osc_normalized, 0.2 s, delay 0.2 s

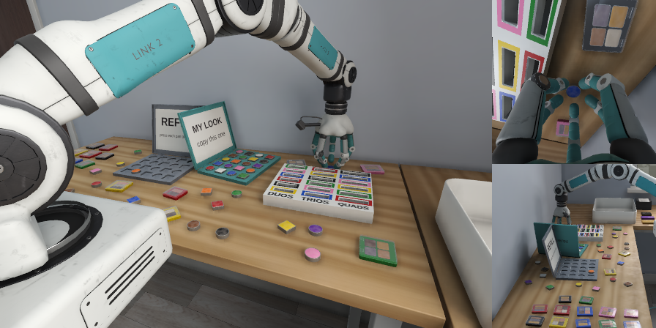R 692 -302 28, 0 0 -100, 83 -56 0, 39, tips 0 -27 146, 26 -9 146, 16 22 147, -16 22 147, -26 -8 147. Base. Camera -74 -318 333, 86 33 -38, 34 -94 -4

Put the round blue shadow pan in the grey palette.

[-0.004, 0.001, -0.049, 0.000, 0.000, 0.000, 0.71, 0.000, 0.025, 0.000, -0.023, 0.002, 0.001, -0.012, -0.017, 0.001, 0.013, -0.025, 0.001, 0.022, 0.002, 0.001, 0.000, 0.000, 0.000]
